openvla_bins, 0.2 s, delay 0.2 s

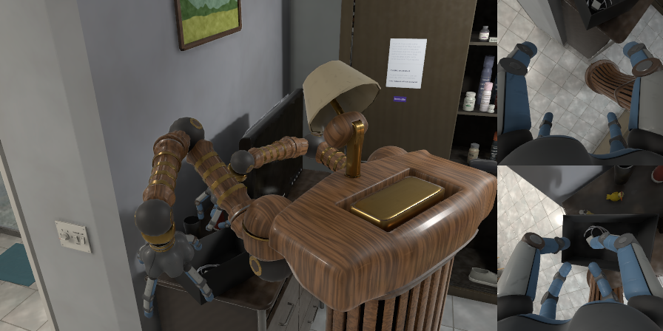R -139 204 1596, -42 77 49, 90 42 12, 60, tips 0 -40 179, 40 0 178, 0 40 179, -40 0 179. L -198 299 1137, 2 66 75, 50 -66 56, 195, tips 0 110 179, 110 0 179, 0 -110 179, -110 0 179. Camera 2220, -4 -91 -42

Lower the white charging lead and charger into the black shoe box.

128 128 128 128 128 128 79 128 128 128 128 128 128 128 128 128 128 128 128 128 128 128 128 128 128 255 128 128 128 128 128 128 128 128 128 128 128 128
